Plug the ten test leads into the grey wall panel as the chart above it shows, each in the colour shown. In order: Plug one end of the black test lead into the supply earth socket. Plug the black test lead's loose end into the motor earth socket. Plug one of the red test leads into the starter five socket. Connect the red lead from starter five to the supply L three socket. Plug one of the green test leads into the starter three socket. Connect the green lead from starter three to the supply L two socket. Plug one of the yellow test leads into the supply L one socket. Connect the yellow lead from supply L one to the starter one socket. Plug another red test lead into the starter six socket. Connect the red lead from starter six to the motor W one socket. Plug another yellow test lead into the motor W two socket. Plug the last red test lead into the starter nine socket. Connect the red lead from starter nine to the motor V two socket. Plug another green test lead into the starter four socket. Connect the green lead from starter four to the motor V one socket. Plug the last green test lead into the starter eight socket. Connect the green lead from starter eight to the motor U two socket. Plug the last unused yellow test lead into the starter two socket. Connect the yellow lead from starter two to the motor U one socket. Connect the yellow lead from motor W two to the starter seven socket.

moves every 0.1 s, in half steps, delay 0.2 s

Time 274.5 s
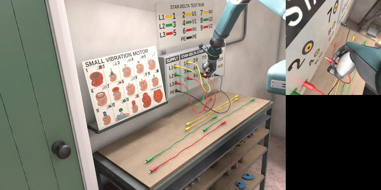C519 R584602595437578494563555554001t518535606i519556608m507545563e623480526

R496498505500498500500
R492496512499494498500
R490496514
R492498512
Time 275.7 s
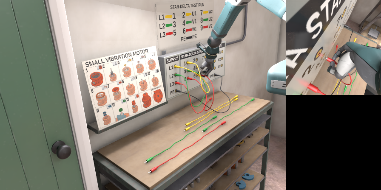C519 R582602599437578494562554556001t518535606i519556608m507545563e622482527

Rt501509495i502490495
Rt501511494i501489493
Rt501512494i501487492
Ri500487491
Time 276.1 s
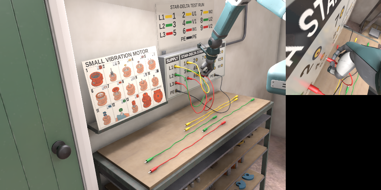C519 R581602599436577496562554556001t518535606i522556609m507545563e622482527

Rt502514492i500484489
Rt503517490i503483488
R498498501t503513492i503487491
R494498507t503511494i503488493
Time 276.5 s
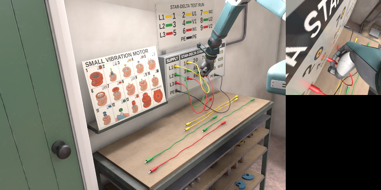C519 R581602599436577496562554557000t517535606i519555609m507545563e622482527

R489496509500500500500t503513493i503487492
R489498509t503515491i504485489
R487498511t503518489i504482487
R489498511t504520487i505480485
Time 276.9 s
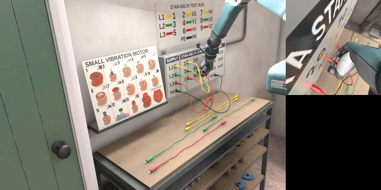C519 R580601600436577496562554556000t518535606i518556609m507545563e621483527

R489496511t504522486i505478483
Rt505524484i506477481
R492494506502498501500
Rt505524483i506476480
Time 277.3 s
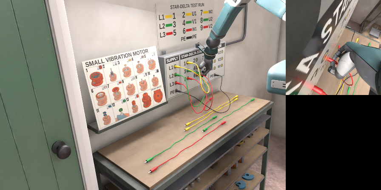C519 R579601601436577496562555556000t517536606i518556609m507545563e621484527

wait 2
R495496503t502513492i503486491
R500498500t500499500i500499500
R500498500500500500500t500498500i500502500
Rt500496500i499504500
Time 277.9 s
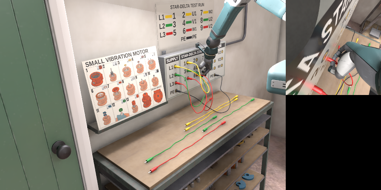C519 R579601601436577496562554557000t517536606i518556609m507545563e621483527

R498500499t500490500i499511498m500499503
Rt500492502i499511498m500499506
Rt500496501i499506499
Ri500501500m499500506
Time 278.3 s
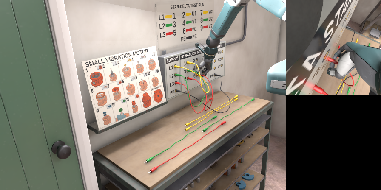C519 R579601601436577496562554556013t517527606i517567608m507544566e621483527

Rt500501499i500498500m499500505
R502500499m500499505
hold
hold
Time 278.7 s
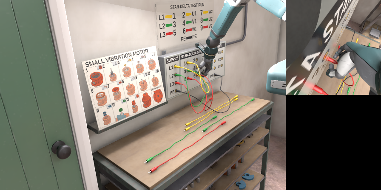C519 R579601601436577496562554556013t517527606i517567608m506544573e621483527

hold
R509492498
R524484490500502500500
R551478466500506500500
R574476442500508500500
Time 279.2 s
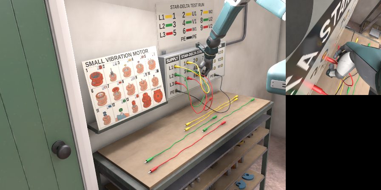C519 R581600600437577496562554556013t517527606i517567608m506543574e622481526

R587484426505500497500
R591498426508490494500t500504500i500495500
R589514431510478488500
R587528441513468483500i501495500
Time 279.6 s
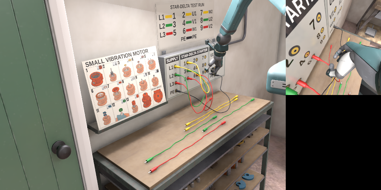C519 R596596588437578499564552557012t517527606i517567608m506543574e631470519

R574538456515460481500t501502500i501495500
R562544469517458478500t500502500i500495500
R553548481517456478500t500502500i500495500
R546548490515456475500t500503500i501495500
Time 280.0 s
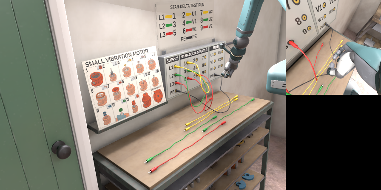C519 R613603576448585494553538576005t518532606i518560608m506543574e637469520

R541546493515458475500t500503500i501495500
R539546494515458475500t500503500i501495500
R537546494516458473500t500503500
R536546496516458473500t500503500
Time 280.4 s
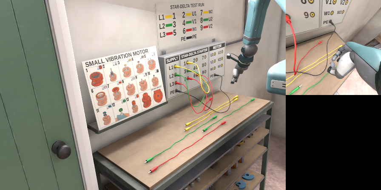C519 R623613574466594490532521593000t518535606i519554608m506543574e639475526

R535546495514458471500t500503500
R535546495514460471500t500504500
R535546493514460471500t500505500
R536548491515460469500t500502500
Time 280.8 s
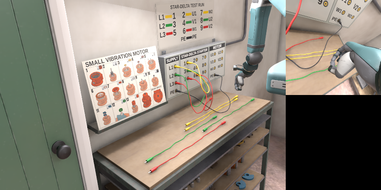C519 R631623573489599494504507600000t518538607i520551608m506543574e642484533

R536548491513462468500t500502498i500497498m500500499
R535548493513462468500m500500497
R533546494513462466500
R527546499513462466500m500500497
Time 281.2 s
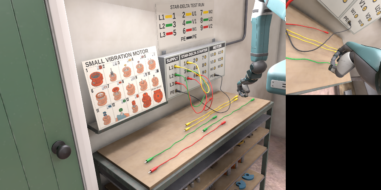C519 R641635571515599506473499596000t517540606i519551608m507543573e644494539

R504540522510464470500m500500497
R474532549509466475500
R446520574506472485500m500501498
R429508586502478494500
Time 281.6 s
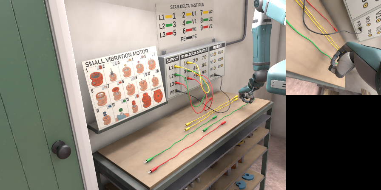C519 R643642575531593518451499587000t517540606i519551608m507543569e643504543

R419500592500484500500
R417498591499486502500t501501499
R417500591499488502500t501499500i500502500m500500502
R418500587502488501500t500493502i499509500m500499504
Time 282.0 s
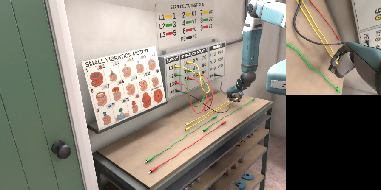C519 R629644593532591525438501579000t517540606i519551608m507544568e635508543

R430500572502490501500t500490500i499513500m499499505
R447498556502494501500t500491500i499511500
R463498537500496500500t500495500i499506500m500500502
R474500526t500498500
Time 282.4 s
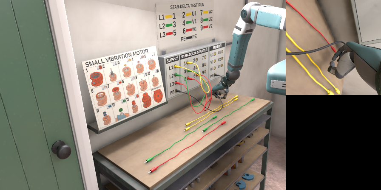C519 R614644611530591527432501574005t518532607i518561608m506543573e629514543

R484500512
R493500504502500501500
hold
hold
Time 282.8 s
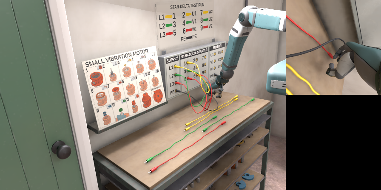C519 R609644615529592527431501572010t518529606i518565608m506543574e627516543

R500500500500500500500
hold
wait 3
R483508518500498500500
R468518535
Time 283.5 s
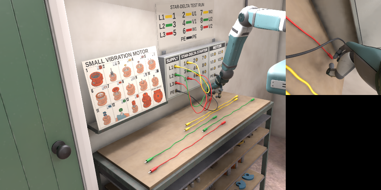C519 R609644615529591528431500572010t518529606i518565608m506543574e627516543

R471526529500498500500
R486524515
R501514498500500500500
R511506489
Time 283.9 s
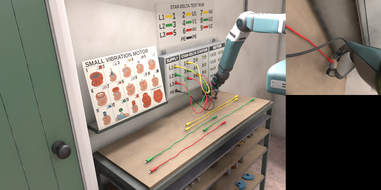C519 R604649621529592528430500571010t518529606i518565608m506543574e625524544

R516500486500502500500
R514500485
R508504492
R502510499
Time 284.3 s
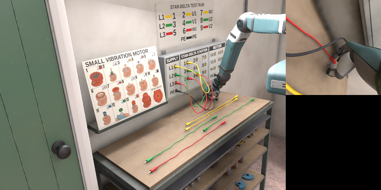C519 R607649618529592528431500572010t518529606i518565608m506543574e626523544

R499510502
Ri500499500
hold
Rt500505500i501495500
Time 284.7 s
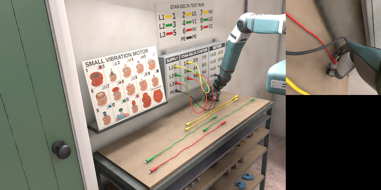C519 R607651618529592528431500572010t518529606i518565607m506543574e626524544

R500502500
hold
Rt500502500i500496501
Ri500496501
Rt500502500i500496500
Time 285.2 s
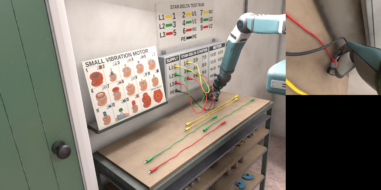C519 R607651618529592528431500572004t518533606i518561607m506543574e626524544

Rt500503500i501495500
Rt500499500i500499500
Rt501504497i501495497m500500499
Rt501509495i502490495m500500497
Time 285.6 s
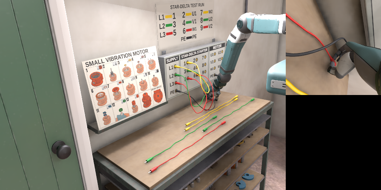C519 R607650618529592528431500572001t518535607i518558608m506543574e626524544

Rt501513493i502488493
Rt501512494m500500497
Ri502488494m500500497
Rm500500497
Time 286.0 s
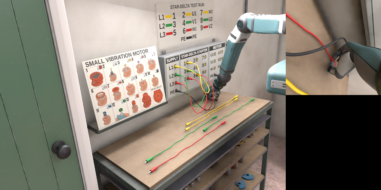C519 R607651618529592528431500572000t518536606i518557607m507543571e626524544

Rm500500497
hold
Rt501512494i502488493m500500497
hold
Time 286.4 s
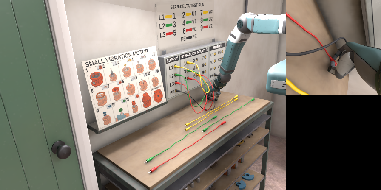C519 R607650618529592528431500572000t518536606i518557608m507543567e626524544

R501498498
R505490497i495490494m500501498
R523474498500504500500
R549462503500508500500t504509495i494492496
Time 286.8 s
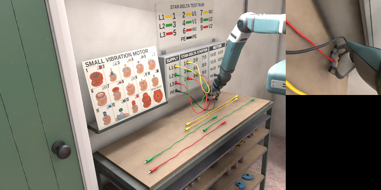C519 R607650618529592527431500572000t515537605i527555607m507543565e626523544

R575472506500512500500t503506497i493495497m500501499
R590486506500516500500t503504498i495495497
R583472484500514500500t502505498i498493496
R568444457500510500500
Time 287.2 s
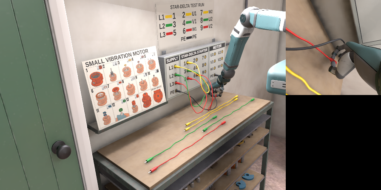C519 R618644619531592526436500577000t516536606i520557609m507545563e633516545

R555422443500508500500t502507497i501492496
R553416442499508498500t502509496i502491495
R562434434497506495500t502510495i502490494
R567458429496504493500t502511495i502489494
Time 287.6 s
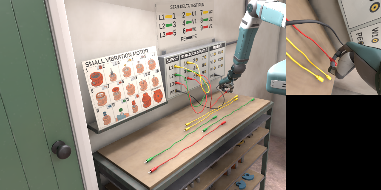C519 R633629608533592523442500582001t517535606i519556608m507545563e640499541

R547474451492490483500t502513494i503488493
R524480482489472472500t502514493i503487492
R502484507488462468500
R493486517488460470500t501510495i502490494
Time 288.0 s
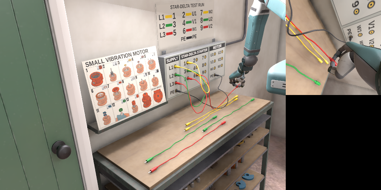C519 R642623598539589522439507579000t517536606i518556608m507545563e644489536

R488484520487460472500t501506497i501493496
R488486520487460473500
R488486520488458474500
R488488520488458474500t501507497
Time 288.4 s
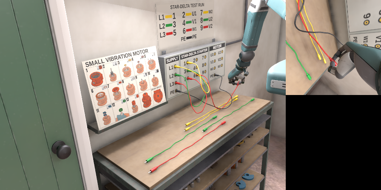C519 R641619602551581528423529557000t517535606i518556608m507545563e642487535

R488486520488458476500
R488486520488458476500
R488486520489456478500t501509496i502492495
R491486518489456478500t501507497i502493496
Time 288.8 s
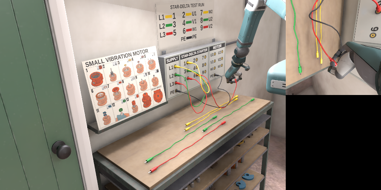C519 R639616606555574538417548528001t517535606i518556608m507545563e640487535

R491482518489456478500
R490478520489456480500
R490474520488456482500i500493496
R490468520488454482500t501508496i500492495
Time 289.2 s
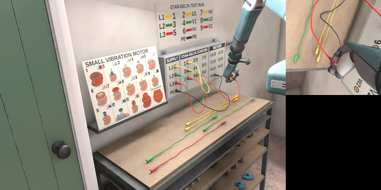C519 R637613611552569550421562497000t517535606i520556609m507545563e639488535

R490454522488454482500t501507497i501493496
R486444527488456484500
R471454546491464489500
R456474561495474495500
